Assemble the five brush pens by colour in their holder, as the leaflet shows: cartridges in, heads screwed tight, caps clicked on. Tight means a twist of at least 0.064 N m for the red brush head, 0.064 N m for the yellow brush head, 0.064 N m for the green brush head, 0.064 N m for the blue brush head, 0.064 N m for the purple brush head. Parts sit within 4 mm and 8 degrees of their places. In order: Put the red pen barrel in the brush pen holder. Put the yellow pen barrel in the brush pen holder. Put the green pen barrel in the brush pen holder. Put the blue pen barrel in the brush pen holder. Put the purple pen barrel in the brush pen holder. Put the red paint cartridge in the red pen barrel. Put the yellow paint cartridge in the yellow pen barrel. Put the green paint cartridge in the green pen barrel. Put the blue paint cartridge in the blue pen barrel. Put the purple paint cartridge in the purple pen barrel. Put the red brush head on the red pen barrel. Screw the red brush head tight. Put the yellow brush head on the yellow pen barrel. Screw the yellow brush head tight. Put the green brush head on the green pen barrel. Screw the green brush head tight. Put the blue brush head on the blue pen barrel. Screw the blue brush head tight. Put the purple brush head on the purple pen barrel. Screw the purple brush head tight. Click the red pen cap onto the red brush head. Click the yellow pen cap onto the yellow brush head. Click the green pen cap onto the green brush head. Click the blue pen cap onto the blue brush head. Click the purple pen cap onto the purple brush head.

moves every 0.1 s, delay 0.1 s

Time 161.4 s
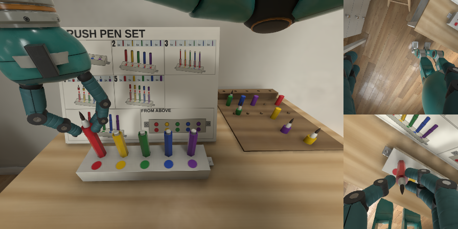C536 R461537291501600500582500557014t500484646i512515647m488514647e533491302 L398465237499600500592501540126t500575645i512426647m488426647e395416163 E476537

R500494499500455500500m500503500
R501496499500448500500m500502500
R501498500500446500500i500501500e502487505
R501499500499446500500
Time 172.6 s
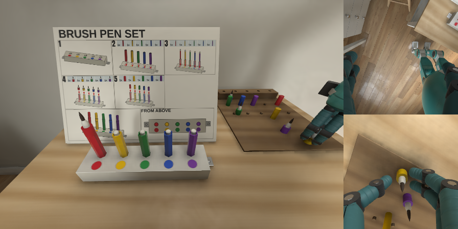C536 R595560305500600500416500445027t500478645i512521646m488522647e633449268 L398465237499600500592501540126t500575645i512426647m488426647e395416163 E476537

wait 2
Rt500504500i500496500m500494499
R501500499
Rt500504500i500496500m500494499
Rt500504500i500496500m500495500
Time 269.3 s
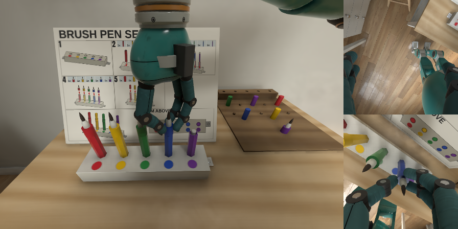C536 R498537291501600499578499563008t500488645i512512646m488513646e570490307 L398465237499600500592501540126t500575645i512426647m488426647e395415163 E476537

hold
R500500500t500512495i500491496m500491497
Rt500504499i500497499m500497499
R500499500t500499500i500501500m500501500
R500498500500497500500t500498500i500502500m500502500
R501496500500483500500t500497500i500503500m500503500e500491503
R501494500500467500500t500497500i500504500m500504500
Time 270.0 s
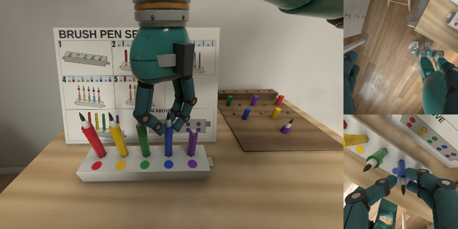C536 R498537291501600499578499563012t500486646i512514647m488515646e570489307 L398465237499600500592501540126t500575645i512426647m488426647e395416163 E476537

R501494500499455500500
R500496499499449500500t500497500m500501500
R501498500499446500500
R501500500499446500500
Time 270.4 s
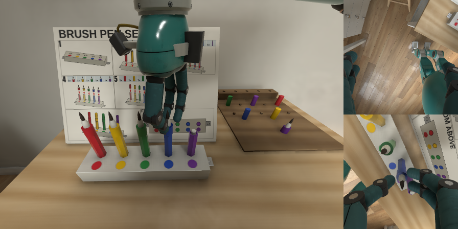C536 R499535291502600499528500596019t500482646i512518647m488519646e570485309 L398465237499600500592501540126t500575645i512426647m488426647e395416163 E476537

R501500501499445501500
R501500500499445501500
R501500500500446500500
R501500501500446500500
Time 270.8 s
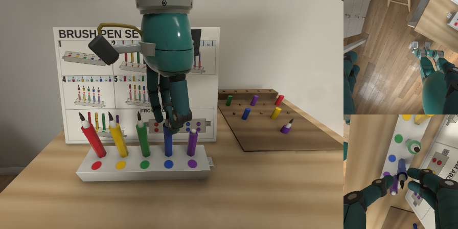C536 R499535291502600499450502587021t500481646i512518647m488518646e571482309 L398465237499600500592501540126t500575645i512426647m488426647e395416163 E476537

R500500501499446500500
R500500501499446500500
R500500501499446500500
R500500501499446501500e501491501
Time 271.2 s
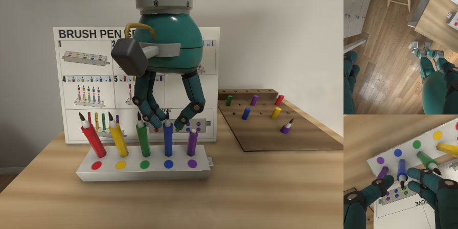C536 R499535291502600500403502524021t500481646i512518647m488518646e571479310 L398465237499600500592501540126t500575645i512426647m488426647e395416163 E476537

R500500501499445501500
R500499501500446500500
R499500501500446500500
R499500501499446500500
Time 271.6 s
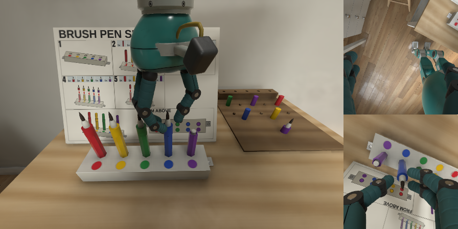C536 R499535292502600500416501446021t500481646i512518647m488518646e571476310 L398465237499600500592501540126t500575645i512426647m488426647e395416163 E476537

R499500501499446500500
R499500501499445500500
R499500500499445500500
R499500500499446501500
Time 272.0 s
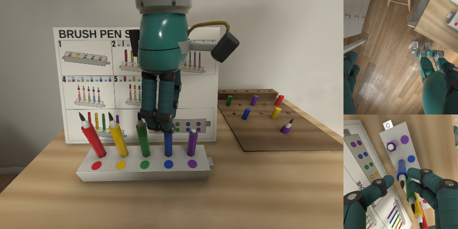C536 R499534292502600499480500402021t500481646i512518647m488518646e570475310 L398465237499600500592501540126t500575645i512426647m488426647e395416163 E476537

R499500500500446501500
R499500500500446500500
R499502499500446500500
R499504499499446500500e499495501
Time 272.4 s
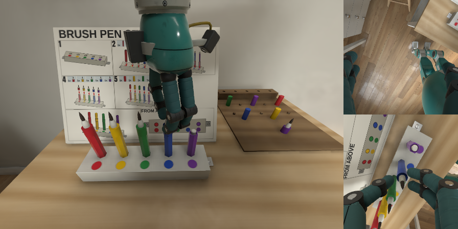C536 R498534292502600499557499418021t500481646i512518647m488518646e570473311 L398465237499600500592501540126t500575645i512426647m488426647e395416163 E476537

R500506499499451500500
R500506500500460501500
R500504499500475501500
hold
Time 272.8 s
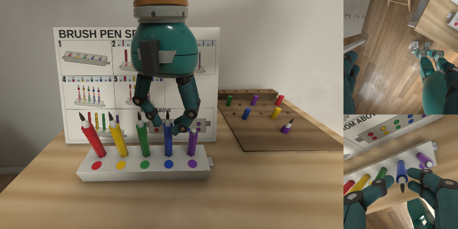C536 R498537292502600500597498475021t500481646i512518647m488518646e569472311 L398465237499600500592501540126t500575645i512426647m488426647e395416163 E476537

hold
hold
Rt500506500i500495500m500496500
hold
Rt500506500i500495500m500496500
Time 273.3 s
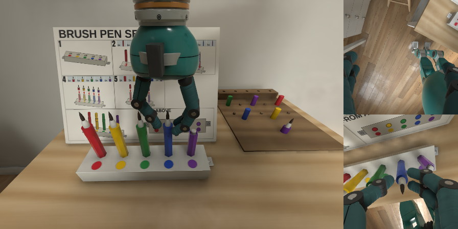C536 R498537291501600499599499483020t500481646i512518647m488518646e569472311 L398465237499600500592501540126t500575645i512426647m488426647e395416163 E476537

Ri500498500m500496500
Rt500501499i500500499m500495500
Rt500507497i500495498m500496499
Rt500513495i500490497m500493497
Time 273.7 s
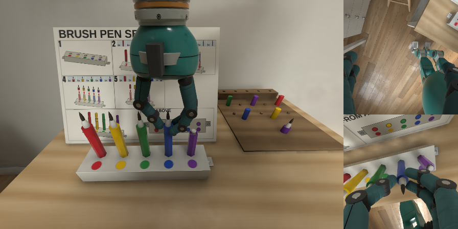C536 R498537291501600499598499483012t500485646i512514647m488514647e569472311 L398465237499600500592501540126t500575645i512426647m488426647e395416163 E476537

Rt500513495i500490497
R500501501500509500500t500512495m500492497
R500501501500525499500
R500501501500539499500
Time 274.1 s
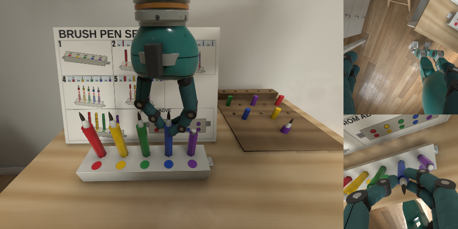C536 R498537292501600499596498473009t500488646i512513647m488514647e570472311 L398465237499600500592501540126t500575645i512426647m488426647e395416163 E476537

R501501500501548500500m500491496
R501501500501552500500
R501501501500554500500t500513494i500490496m500490496
R501501501500554500500t500515493i500489496
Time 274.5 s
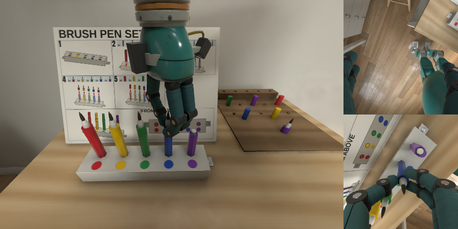C536 R498537292502600500563499422009t500488646i512513647m488514646e570474311 L398465237499600500592501540126t500575645i512426647m488426647e395416163 E476537

R501501500501554499500t500516492i500488495m500488495
R501501500501555499500
R501501500501555500500t500516493
R501501499501554500500e502503499
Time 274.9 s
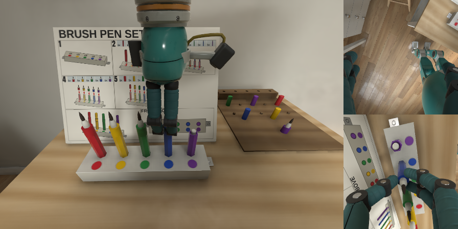C536 R499537292502600499477500403008t500488645i512513646m488514646e570477310 L397465237499600500592501540126t500575645i512426647m488426647e395416163 E476537

R501501499500554500500
R501501499500554500500
R501501499501555499500
R500501499501555499500
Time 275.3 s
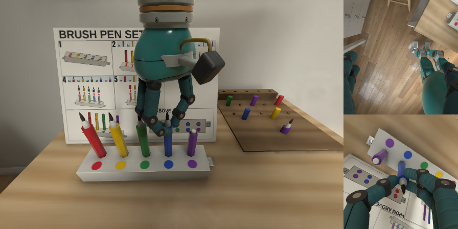C536 R499537292501600499414501449008t500488645i512513646m488513646e571479310 L398465237499600500592501540126t500575645i512426647m488426647e395415163 E476537

R500501499501554500500
R500501499501554500500
R500501499500554500500
R500501499500554500500
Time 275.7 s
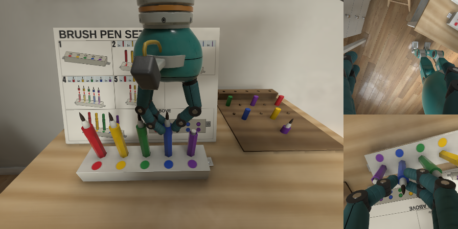C536 R499537291501600500404501527008t500488645i512513646m488513646e571483309 L398465237499600500592501540126t500575645i512426647m488426647e395416163 E476537

R499501500501554499500e498505499
R499501500501555499500
R499501500501554499500
R499501500500554500500
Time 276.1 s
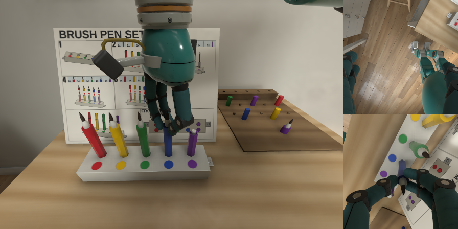C536 R499538291502600500453501588008t500488645i512513646m488513646e570485308 L398465237499600500592501540126t500575645i512426647m488426647e395416163 E476537

R499501500500555500500
R499501500501555499500e499503500
R499501500501555499500e499495503
R499501501501551500500
